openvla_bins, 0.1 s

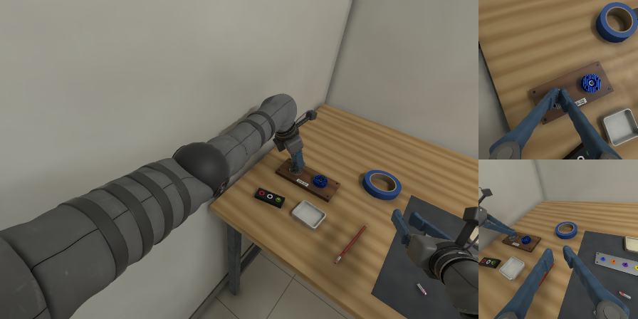R 389 139 587, 16 -25 96, 98 14 -13, 22. L 202 12 852, 40 57 72, 32 65 -69, 0. Camera 639, 1 -73 -68

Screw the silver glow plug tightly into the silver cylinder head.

128 128 128 128 128 128 45 128 128 128 128 128 128 32
